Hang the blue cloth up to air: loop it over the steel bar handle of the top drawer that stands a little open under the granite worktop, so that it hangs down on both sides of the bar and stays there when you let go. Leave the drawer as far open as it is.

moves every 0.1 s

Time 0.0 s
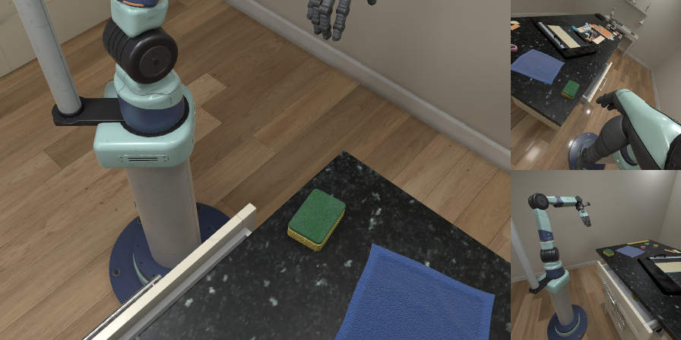C553 R538632435513599490437500422096t515488623i521606624m504606625r487607622l472604602e452584478

hold
Rm500498500
Ri498500500m500481499r500489501l500498501
Ri496500500m500456485r500458494l502476507
Ri495500500m502444462r502436467l506446496
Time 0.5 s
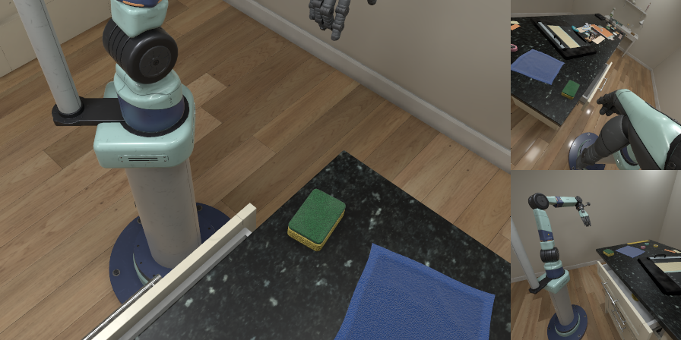C553 R538632435513599490437500422086t515488623i518605624m504573618r487578620l473590608e452584478

Rm502458456r503448447l507438468
Ri498500500m502482468r502476456l504462454
Rm501496486l502488462
Rm500499494l500500484
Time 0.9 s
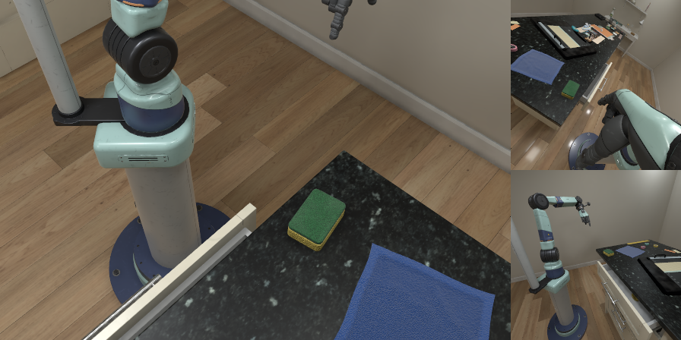C553 R538632435513599490437500422072t515488623i516605624m506544578r490540571l478539563e452584478

Rt500501500i500499500m500500496r500501495l501500494
R503502496499501499500t500511501i500489501m500500497
R507505489498502498500t500514501i500488501
R512509481497504497500t500515501i500485501
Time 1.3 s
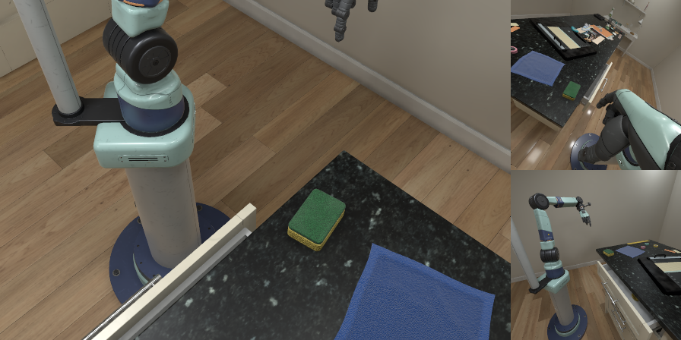C553 R540634432514598488436500423055t515499624i516594625m506544575r490540566l479539559e454584478

R517512474496506496500t500513500i500486500
R521516466495508494500t500513500i500487500
R523519460494509493500t500513500i500488500
R521523452492510492500t500507500i500495500m500500499r500500499
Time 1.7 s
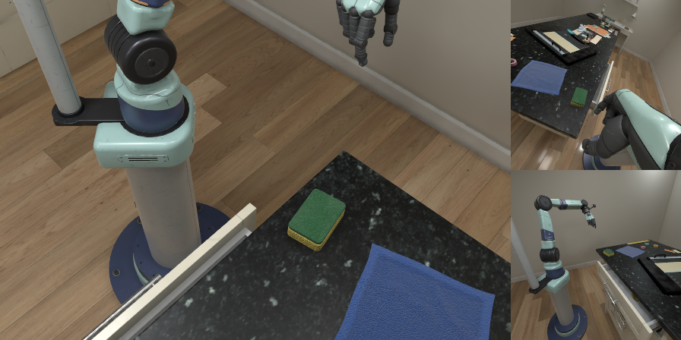C553 R547640419519596480428500430031t515515624i516578625m506544575r490540566l479539559e464587482

R517526446491512492500t501515498i501486498m500500497r500500497l500501498
R509529441490512492500t500502500i499498500m500499500r500499500l500500501
R503530440490512492500t500502500i500496500m500500501r500500501l500500501
R497530440489512492500t499496501i499505501
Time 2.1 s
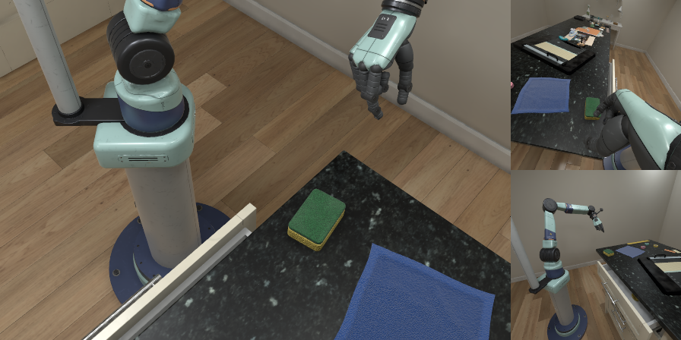C553 R551650397524591465419500442023t515520624i516572625m506543574r490540566l479539560e477592483

R495531440489512493500
R493532440489512493500
R494533440489512493500
R496537444489512494500
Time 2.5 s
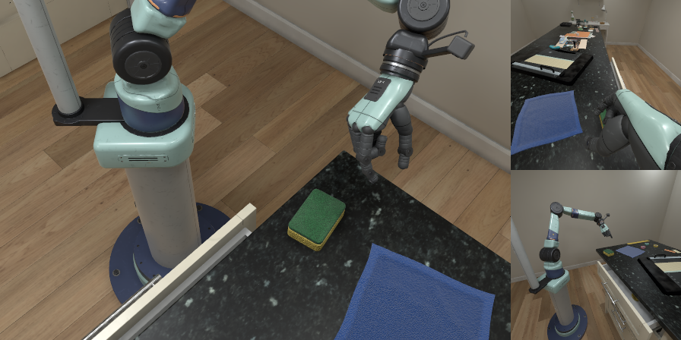C553 R549662374525583450410500455026t515519625i515575625m506544575r490540566l479539560e491598480

R498542450489512495500
R501546460490511496500
R503546470491509496500
R504542480494506497500
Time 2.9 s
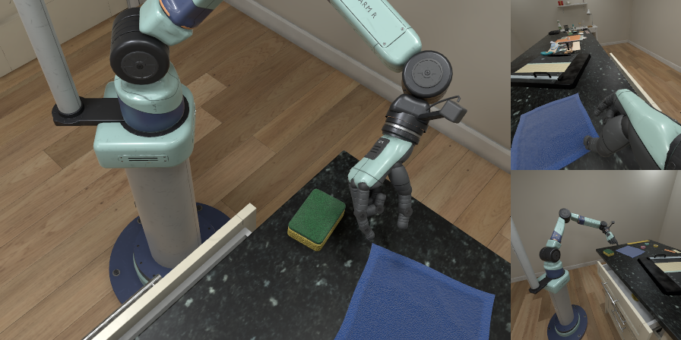C553 R549678359521575437405500468026t515519625i515575625m506544575r490540566l479539560e507611475

R504535486
R503527490499501500500
R503520492
R502512495
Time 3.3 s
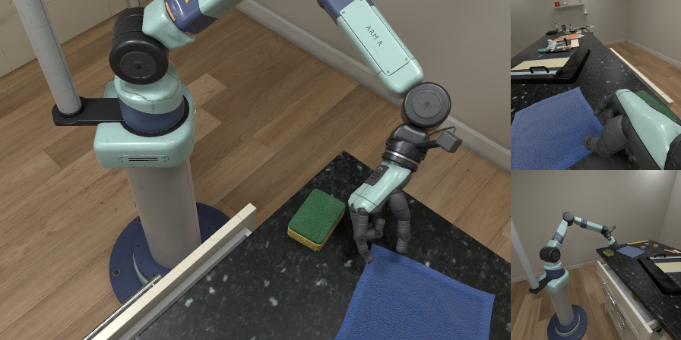C553 R551687356521573435405500469026t515519625i515575625m506544575r490540566l479539560e514618473

hold
R500501500
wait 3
R500501499
R501503499
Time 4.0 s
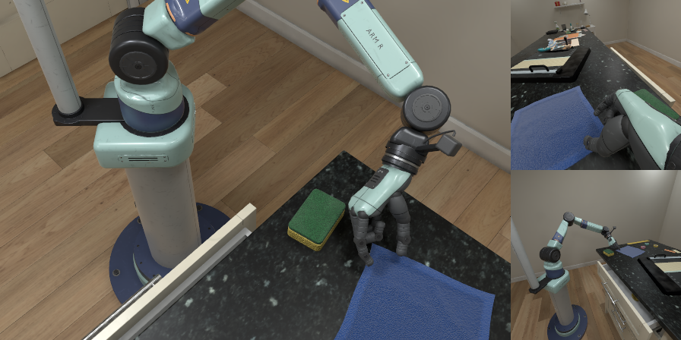C553 R551688355521573435405500469026t515519625i515575625m506544575r490540566l479539560e514619472

R502505498
R502506498
R502507497499500499500
R502507498
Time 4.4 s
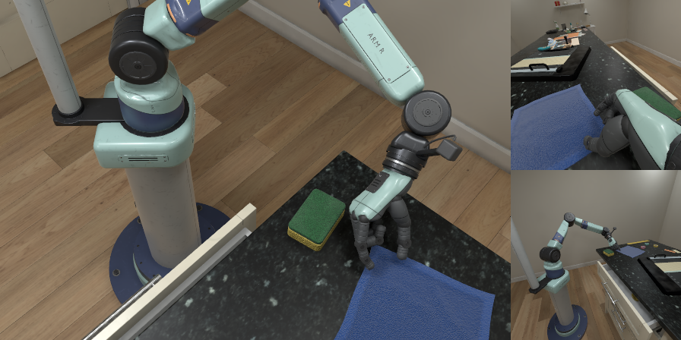C553 R551690354521573435405500469026t515519625i515575625m506544575r490540566l479539560e516620471

R501506498
R501506498
R501506498
R501507499
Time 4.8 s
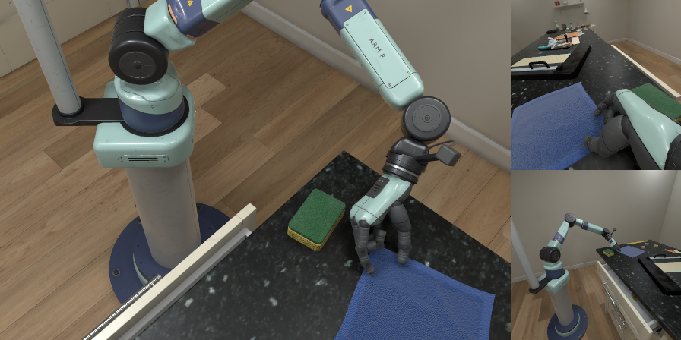C553 R552693354521573435405500469026t515519625i515575625m506544575r490540566l479539560e517622471

R500506500
R500507500
R500500500
hold
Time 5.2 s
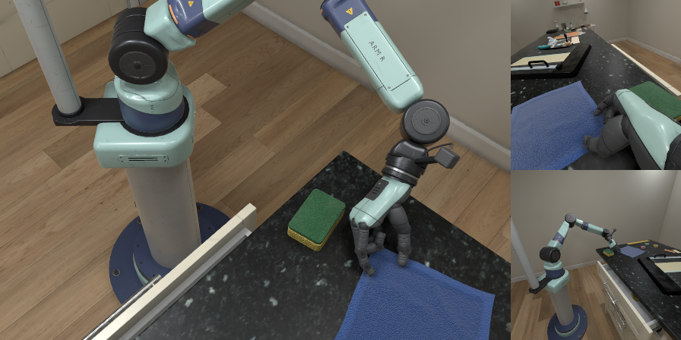C553 R552694354521572434405500469026t516519625i516575625m506544575r490540566l479539560e517623471

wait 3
Rt499499500i499500500
Rt499502500i499499500
R500501500t499506500i500495500
R500503500
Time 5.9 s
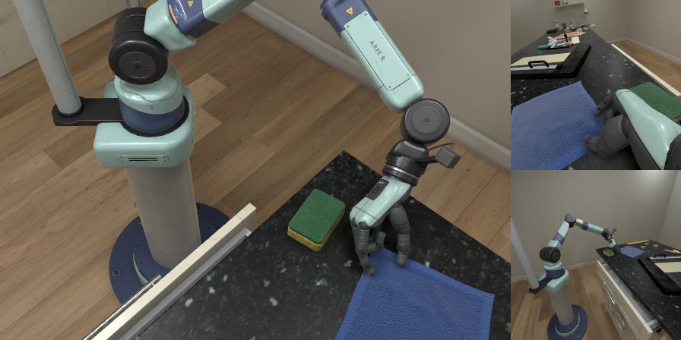C553 R552694354521573435405500469022t515521625i515573625m506544575r490540566l479539560e517623471

Rt499505500i500495500
Rt499505500i500495500
Rt499505500i500495500
Rt499505500i500494500
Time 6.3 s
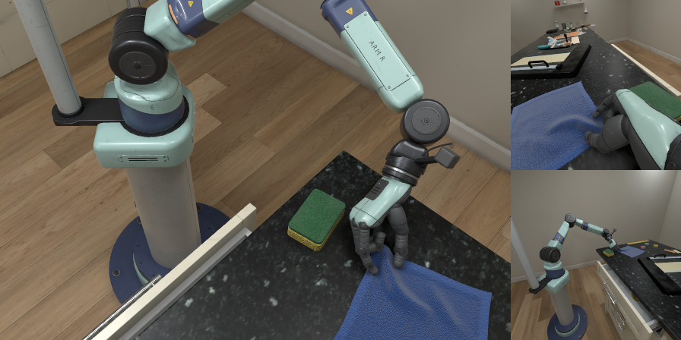C553 R552694354521572435405500469015t516527625i516568626m506544575r490540566l479539560e517623471

Rt499505500i500494500
Rt499505500i500494500
Rt499505500i500494500
Rt498506500i500494500
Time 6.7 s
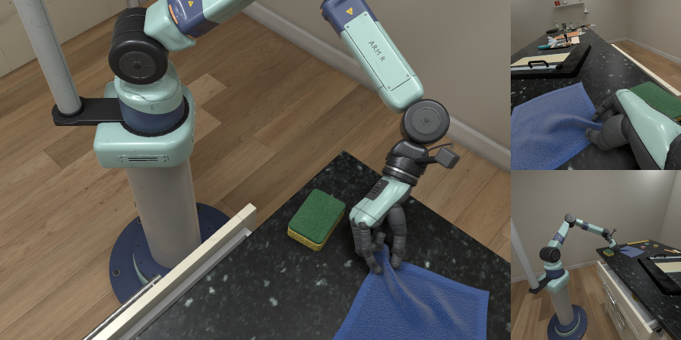C553 R552694354521572434405500469006t517532625i516562626m506544575r490540566l479539560e517623471

Rt498506500i500494500
Rt498506499i500493499
Rt498507499i500493499
Rt498506499i500494499
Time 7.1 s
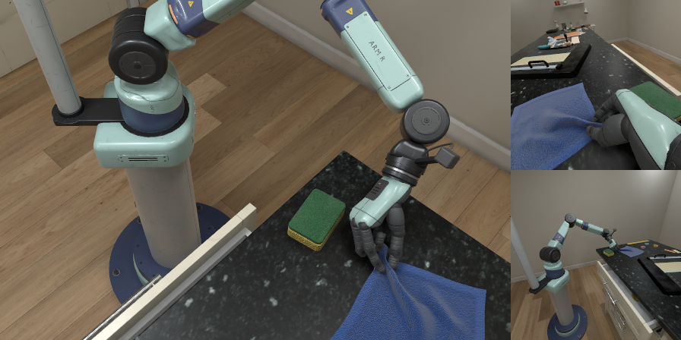C553 R552694354521572434405500469000t517537625i516556626m506544575r490540566l479539560e517623471

Rt498506500i501495500
Rt499509497i501492497m500500499r500500499
Rt501523491i504478491m500500497r500500497l500500498
Rt502534483i506467483l501500497
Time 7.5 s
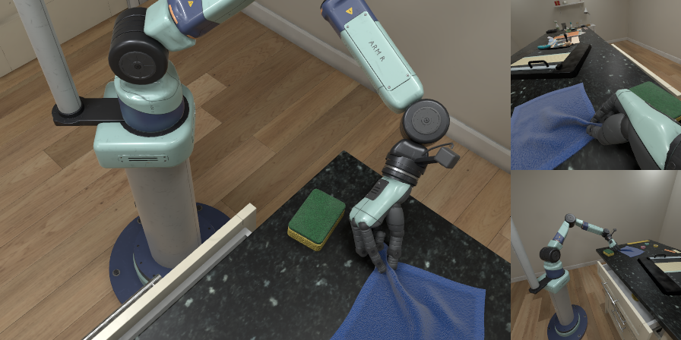C553 R552694354521572435405500469000t517538625i516555626m506544573r490540565l478539559e517623471

Rt503536482i507465481m500500497r500500497
Rm500500497r500500497l501501497
Rm500500497r500500497e505508505
Rm500500497r500500497l500500498e511519514
Rm500500497r500500497l500500498e517529521
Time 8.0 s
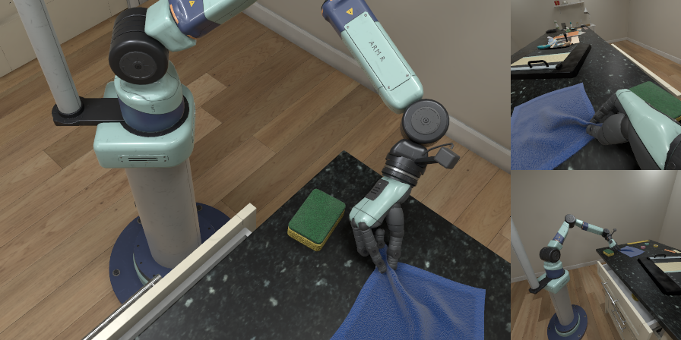C553 R552694354521573435405501469000t517538625i517554626m506544569r490540561l479540555e519625473

Rm500500497l500500498e518535523
R500502500m500500497r500501497l500501498e518538521
Rm500500497l500501498e517541519
Re516543517
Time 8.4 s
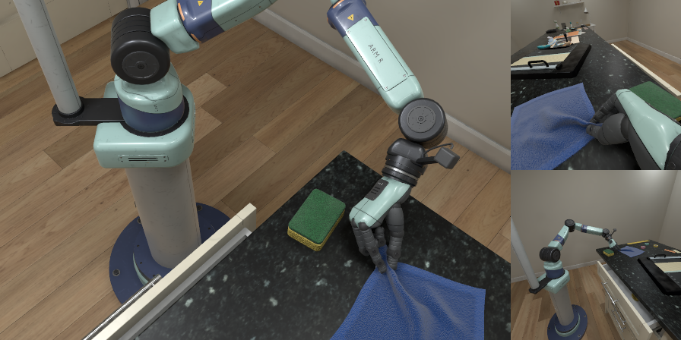C553 R552694354521573435405501469000t517538625i517554626m506544565r490541558l478540552e525638481

Rm500501498r500501499l500501499e515545514
Rl500501499e514547511
Rr500501499e512549508
Rr499501499e511551505
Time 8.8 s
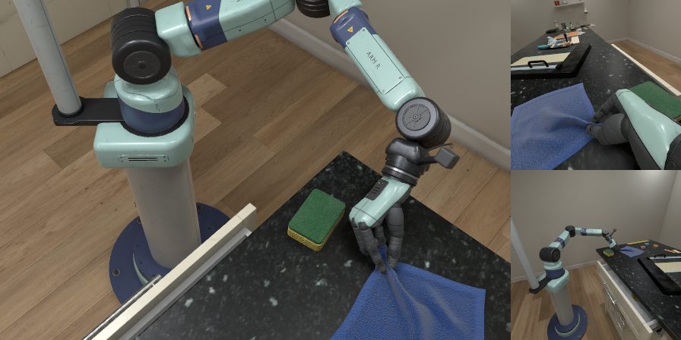C553 R552694354521572435405501469000t517538625i517554626m506545563r490542557l478542551e530654486

Re509552502
Rr500501499e507554498
Re505554494
R500499500e503541493
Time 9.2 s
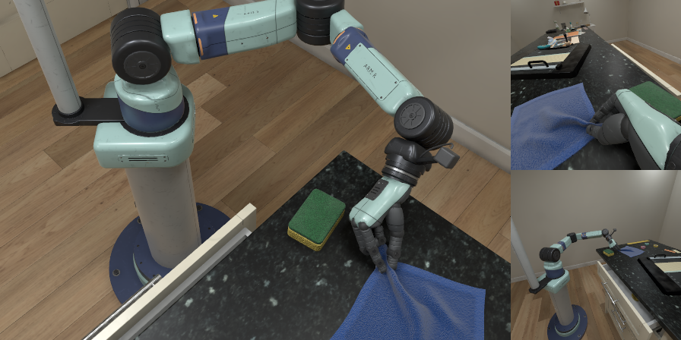C553 R552694354521572434405501469000t517538625i517554626m506545563r490543556l478542551e533673486

R500492500e501516495
R499484500
R498475500
R497467500
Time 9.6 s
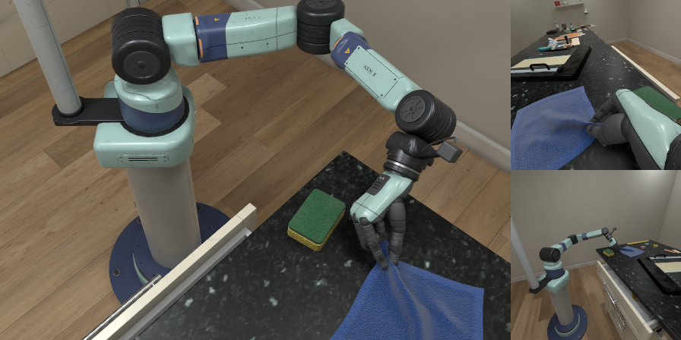C553 R551689354521573435405500469000t517538625i516554626m506545563r490543556l478542551e533675485

R496460500
R496454499
R495447499e498473493
R493442500500499500500e497471492
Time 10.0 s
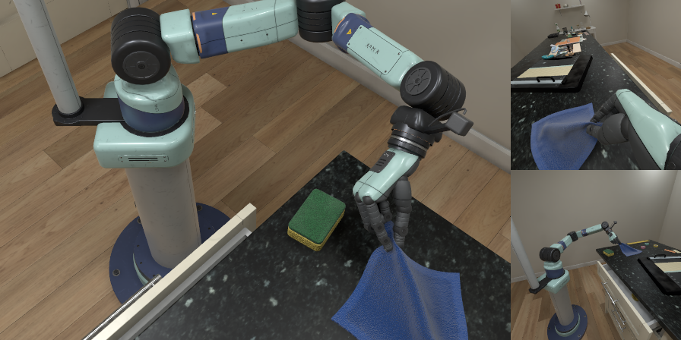C553 R550673353521573435405500469000t517538625i516554626m506545563r490543556l478542551e533666483

R490440500500498500500e496468493
R485440500500496500500e493464496
R478441500500495501500e491463499
R473443500501494501500e489462502
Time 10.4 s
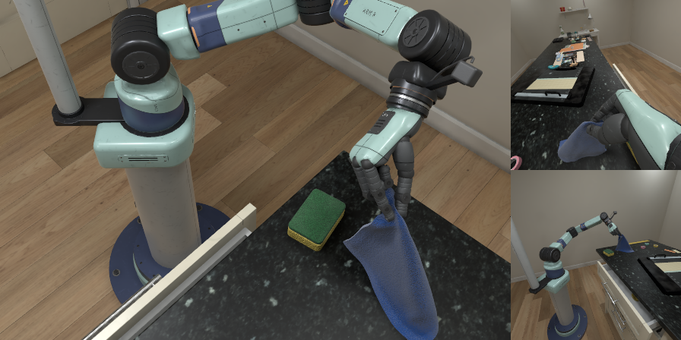C553 R545650354524573436406500465000t517538625i516554626m506545563r490543556l478542551e530653481

R468446500501493501500e487461503
R464449500501493500500e485461504
R460452500500492500500e483462505
R454459500500492500500e481463507
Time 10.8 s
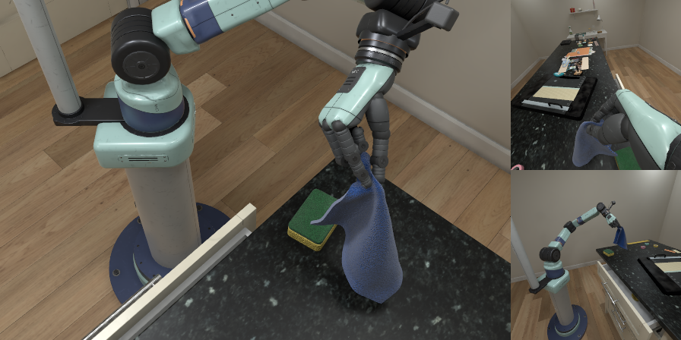C553 R532631354529574439410500457000t517538625i516554626m506545563r490543556l478542551e525639483

R447470501501492501500e480465511
R442482501501492501500e478467513
R439492501501492501500e477469514
R437498501500492500500e476469513
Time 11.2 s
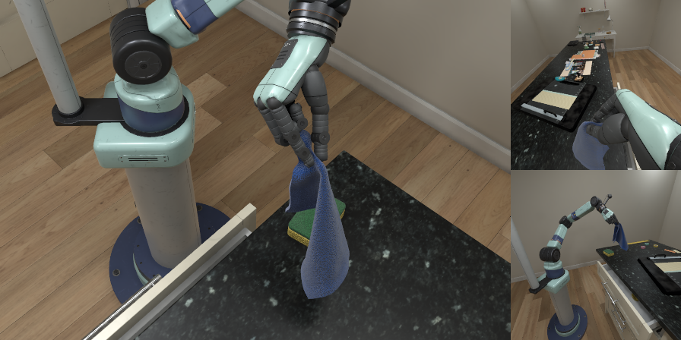C553 R512623354535575444415500447000t517538625i516553626m506545563r490543556l478542551e517626487

R437501501500493500500
R436502500500493501500
R437502501501493501500
R437502501501493501500
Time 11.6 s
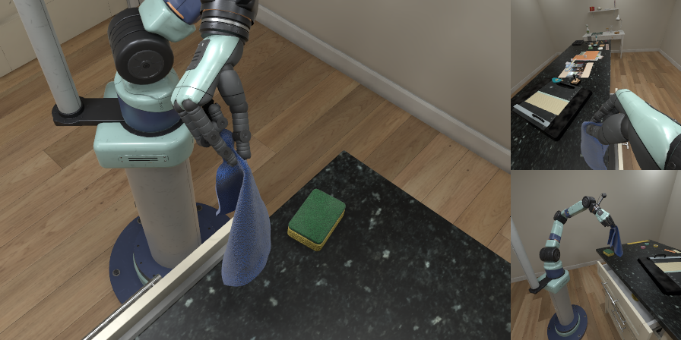C553 R488623354540576448420500439000t517538625i516553626m506545563r490543556l478542551e506613490

R437502501501493501500
R437503500501493501500e464469496
R437503501500493501500e464472493
R438506501500494501500e463474493
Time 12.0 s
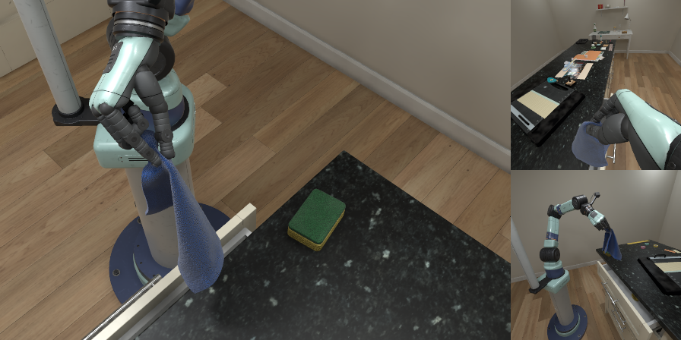C553 R465624355544577453427500432000t517538625i516553626m506545563r490543556l478542551e492601490

R438510501500495501500e461475493
R441516501501496500500e463477491
R447519501e472483488
R454521501500499500500e486490484
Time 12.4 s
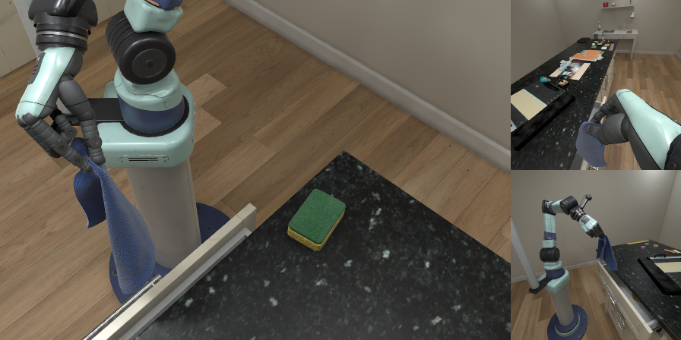C553 R444629355546577456431501428000t517537625i516553626m506545563r490543556l478542551e478593486

R461520501e497495480
R467518501e501497480
R474515501e501498482
R480511500e500498485
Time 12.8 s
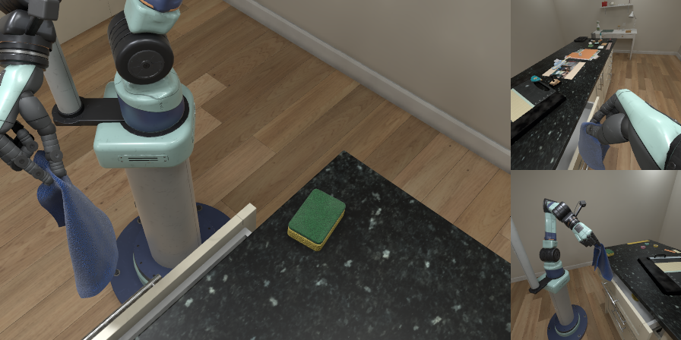C553 R431636356546577456431500428000t517537625i516553626m506545563r490543556l478542551e477591480

R486508500e501499488
R491505500e501499492
Re501500496
hold
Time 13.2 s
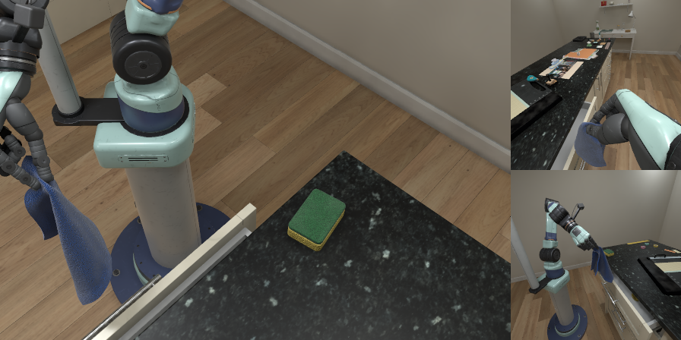C553 R427638356546577456431500428000t517537625i516553626m506545563r490543556l478542551e478591476

R499500500
hold
hold
hold
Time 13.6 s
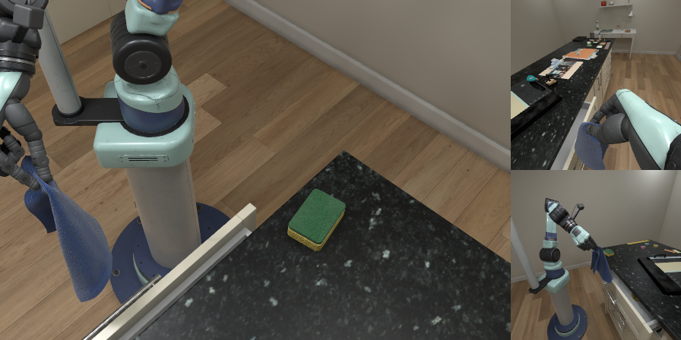C553 R426638356546577456431500428000t517537625i516553626m506545563r490543556l478542551e477591476

hold
hold
hold
hold
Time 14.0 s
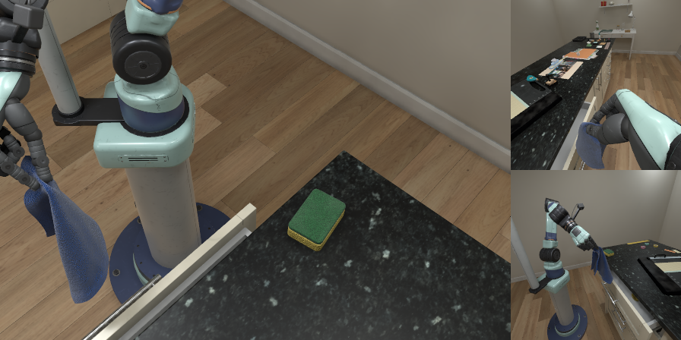C553 R426638356546577456431500428000t517537625i516553626m506545563r490543556l478542551e477591476

hold
hold
hold
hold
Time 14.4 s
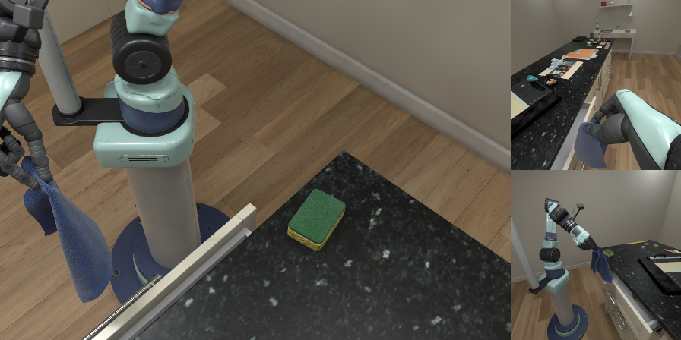C553 R426638356546577456431500428000t517537625i516553626m506545563r490543556l478542551e477591476

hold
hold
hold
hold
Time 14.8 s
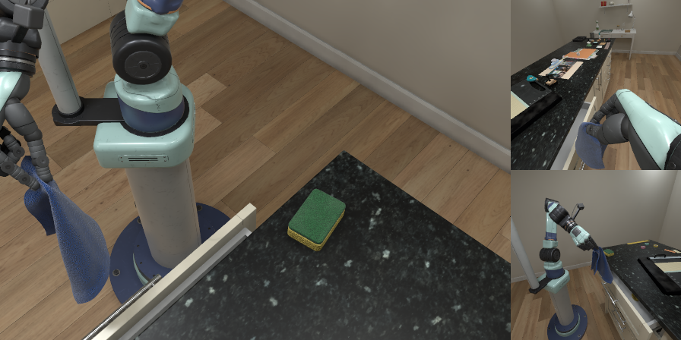C553 R426638356546577456431500428000t517537625i516553626m506545563r490543556l478542551e477591476

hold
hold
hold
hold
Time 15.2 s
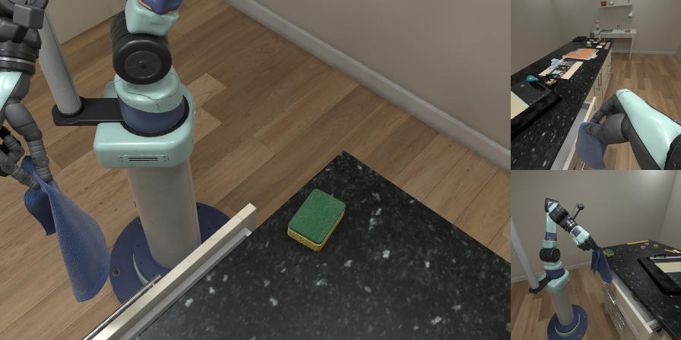C553 R426638356546577456431500428000t517537625i516553626m506545563r490543556l478542551e477591476

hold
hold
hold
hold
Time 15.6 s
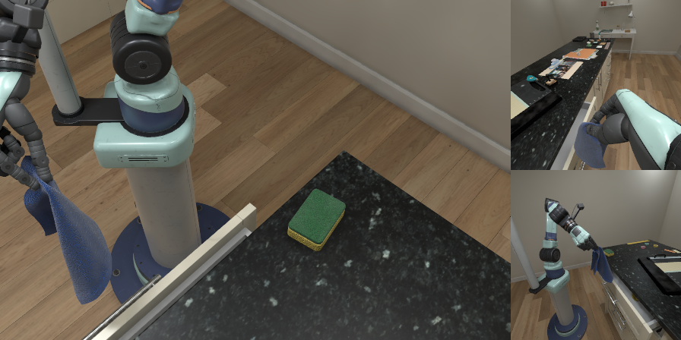C553 R426638356546577456431500428000t517537625i516553626m506545563r490543556l478542551e477591476

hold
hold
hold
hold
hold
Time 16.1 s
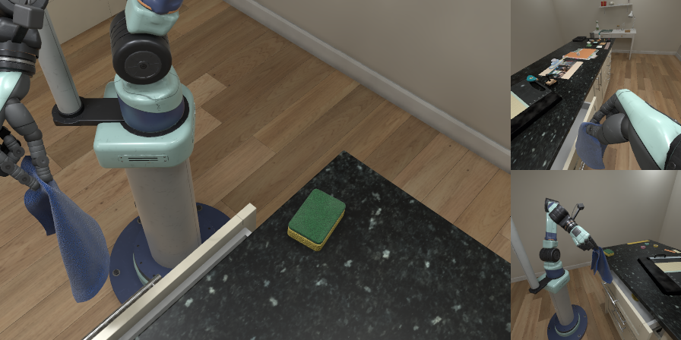C553 R426638356546577456431500428000t517537625i516553626m506545563r490543556l478542551e477591476

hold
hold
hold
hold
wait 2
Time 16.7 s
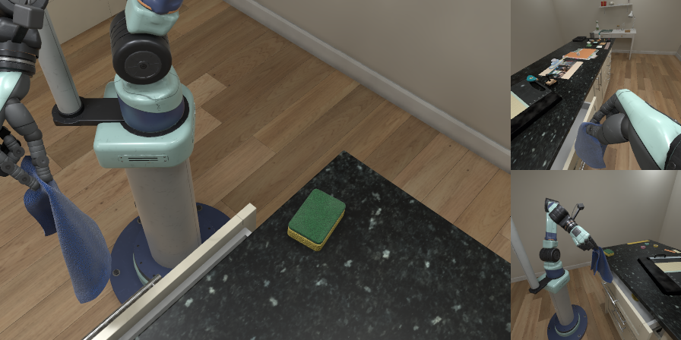C553 R426638356546577456431500428000t517537625i516553626m506545563r490543556l478542551e477591476

R501505499
R502510498
R504517496
R505521495
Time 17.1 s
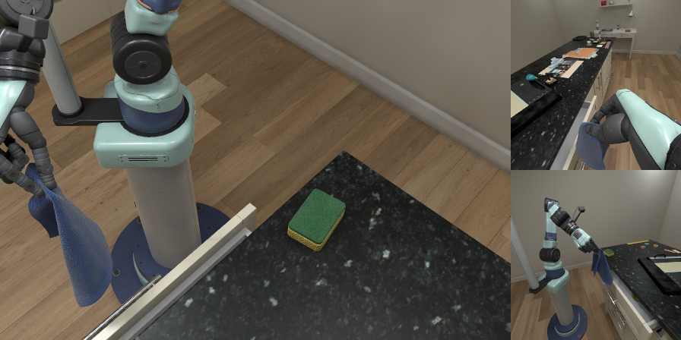C553 R427642355546577456431500428000t517537625i516553626m506545563r490543556l478542551e477590476

R506524493
R507525492
R510525490500501500500
R512524489500502500500
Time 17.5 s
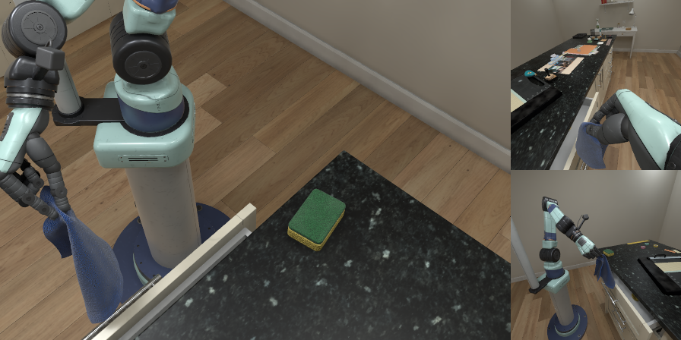C553 R430652351546577455430500428000t517537625i516553626m506545563r490543556l478542551e472588475

R512524489500503500500
R510525491500503500500
R507526494499503500500
R506527496500504500500
